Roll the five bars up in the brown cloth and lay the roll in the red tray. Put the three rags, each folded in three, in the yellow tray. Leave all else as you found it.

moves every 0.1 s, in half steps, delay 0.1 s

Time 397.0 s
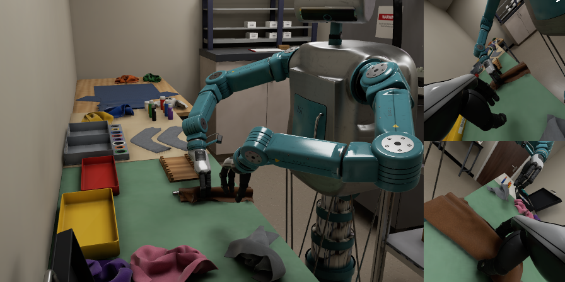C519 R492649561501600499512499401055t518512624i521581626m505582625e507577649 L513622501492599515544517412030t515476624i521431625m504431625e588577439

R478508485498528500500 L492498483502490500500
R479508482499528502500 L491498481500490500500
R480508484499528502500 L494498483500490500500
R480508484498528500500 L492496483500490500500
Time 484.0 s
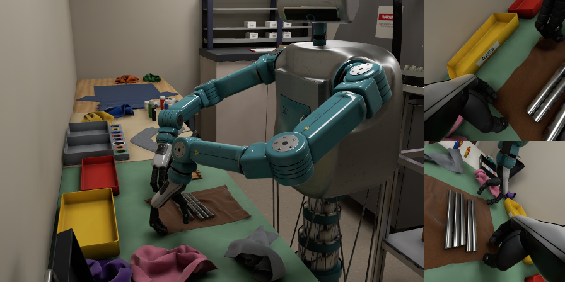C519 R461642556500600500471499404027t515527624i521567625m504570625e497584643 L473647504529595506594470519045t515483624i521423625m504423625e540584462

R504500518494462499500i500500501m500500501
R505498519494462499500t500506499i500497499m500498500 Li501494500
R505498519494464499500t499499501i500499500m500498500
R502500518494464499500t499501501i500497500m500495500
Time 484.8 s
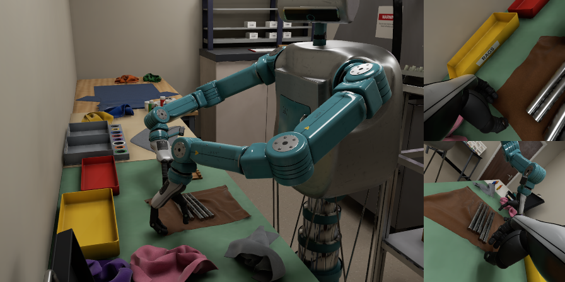C519 R463641564503599489524489404014t516533623i521562625m504564625e498585644 L473647504530595506593470519045t515483624i521423625m504423625e540584462

R499500506t501511496i500492497m500495498
Rt500498500i500501500m499500500
Rt500505499i500497500m500498500
Rt499492504i500505503m500501502
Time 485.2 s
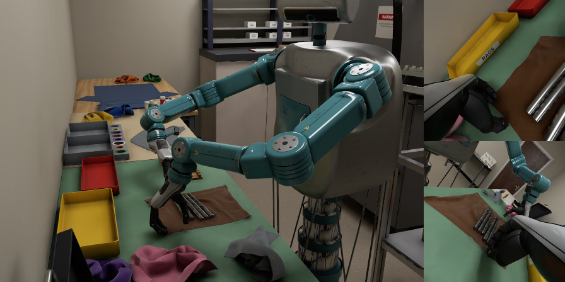C519 R463641565504599487536487408001t516542621i521555623m504560623e497585643 L473647504529595506593470519045t515483624i521423625m504423625e540584462

R502508500500498498500t500497502i500502501m500501501
R504522501500492498500t500504499i500498499m500498500
R506532499t500497500i500501500m500499500
R507536496i500502501
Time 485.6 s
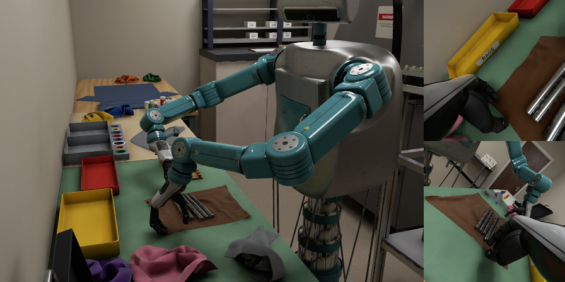C519 R464643565505599487538486409007t516537624i521558625m504561625e497586642 L473647504529595506593470519045t515483624i521423625m504423625e540584462

R506528492
R507512486t500497501m500501500 Li499494501
R506502482
R506500482
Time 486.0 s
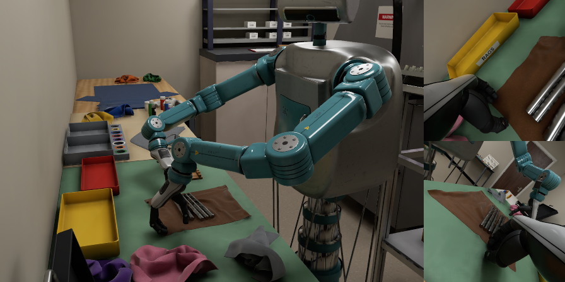C519 R465648564506599487539486409011t515534624i521560626m504560625e498588639 L473646504529595506593470519045t515483624i521423625m504423625e540584462

R506500484 Li500494500
R508500482
R508502482m500501501
R508502482
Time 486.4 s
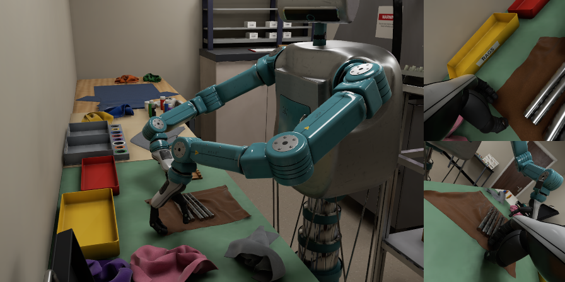C519 R467648560506599488539486409012t515533624i521560625m504560625e498589638 L473646504529595506594470519045t515483624i521423626m504423625e540584462

R506500490
R505500503
R501498520
R498494535
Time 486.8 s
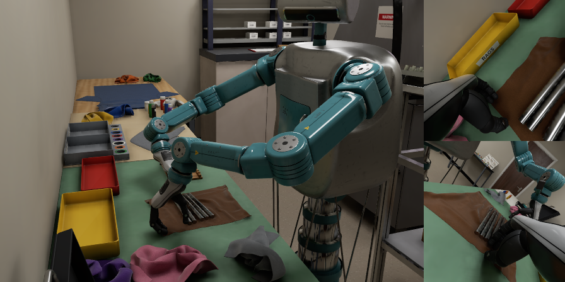C519 R468648558506599488539486409012t515533624i521560625m504560626e498589638 L473647504529595506594470519045t515483624i521423625m504423625e540584462

R508496535 Li501494500
R525502527e511494538
R533506517e510496535
R530504507
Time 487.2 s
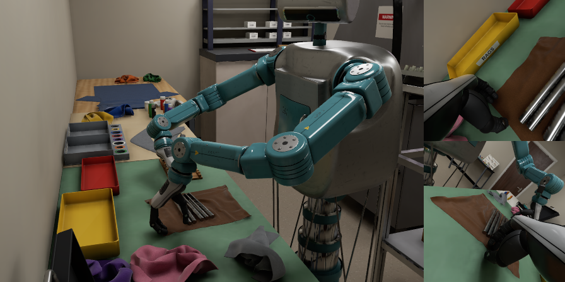C519 R471647565505599487539486409012t515533624i521560626m504561626e500588645 L473647504530595506593470519045t515483624i521423625m504423625e541584462

R522504497
R512502489 Li500494501
R506502484
R506502482
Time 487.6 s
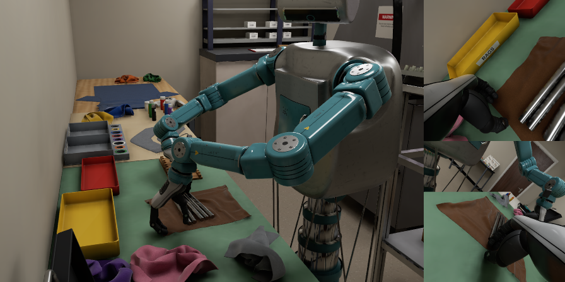C519 R476648565505599487539486409012t515533624i521560626m504561626e501588648 L473647504530595506593470519046t515483624i521423625m504423625e540584462

R506500482
R506500482
R505500486
Rm500501500
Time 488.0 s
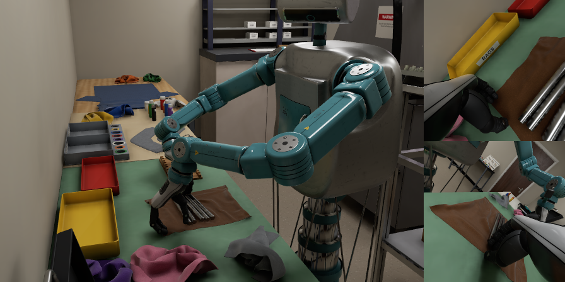C519 R477648562506599488539486409012t515533624i521560625m504560625e500589646 L473647504529595506593470519045t515483624i521423625m504423625e540584462

hold
Ri500501500
hold
Li500494501
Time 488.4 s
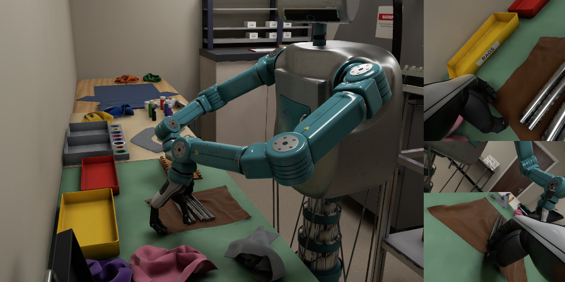C519 R478648561506599488539486409012t515533624i521560625m504560625e500589645 L473647504529595506593470519045t515483624i521423625m504423625e540584462

hold
Ri500501500
R498496500 L501504498
R499488502i500502500m500501500 L501500498i500494500
R497482505 L501494498
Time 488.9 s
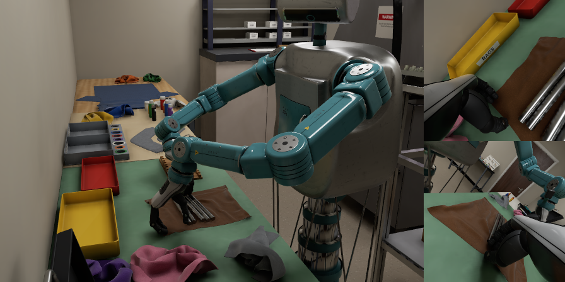C519 R478647561506599487539486409012t515533624i521560625m504560625e500589645 L473646504530595506593470519046t515483624i521422626m504423625e540584462

R496482507i500500501 L500490500500502500500e497488497
R493482506t500499500i500501500m500501500 L499488502500508500500i499500500
R489486498 L499490502499516502500i500504500
R486492491500502502500t500498500m500502500 L497494503499524506500i500505500
